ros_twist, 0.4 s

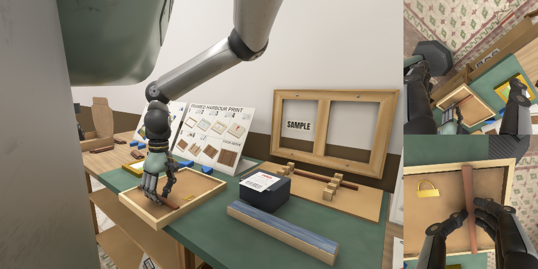R 442 -95 35, -4 3 -100, -58 81 5, 10, tips 0 -14 143, 23 14 146, 0 13 146, -23 14 146. L 549 186 191, 1 1 -100, 99 -15 1, 126, tips 0 84 140, 23 -82 142, 0 -83 142, -23 -82 142. Base. Camera -145 -124 368, 96 -17 -24, -18 -98 -2

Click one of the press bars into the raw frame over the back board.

right_twist: {linear: {x: 0.000, y: 0.000, z: -0.007}, angular: {x: 0.00, y: 0.00, z: 0.00}}
right_gripper: {position: 0.011}
right_thumb: {thumb_x: 0.000, thumb_y: -0.068, thumb_z: 0.035}
right_index: {index_x: 0.000, index_y: 0.042, index_z: 0.017}
right_middle: {middle_x: 0.000, middle_y: 0.045, middle_z: 0.020}
right_ring: {ring_x: 0.000, ring_y: 0.042, ring_z: 0.017}
left_twist: {linear: {x: 0.000, y: 0.000, z: 0.000}, angular: {x: 0.00, y: 0.00, z: 0.00}}
left_gripper: {position: 0.126}
left_thumb: {thumb_x: 0.000, thumb_y: 0.000, thumb_z: 0.000}
left_index: {index_x: 0.000, index_y: 0.000, index_z: 0.000}
left_middle: {middle_x: 0.000, middle_y: 0.000, middle_z: 0.000}
left_ring: {ring_x: 0.000, ring_y: 0.000, ring_z: 0.000}
cmd_vel: {linear: {x: 0.000, y: 0.000}, angular: {z: 0.000}}
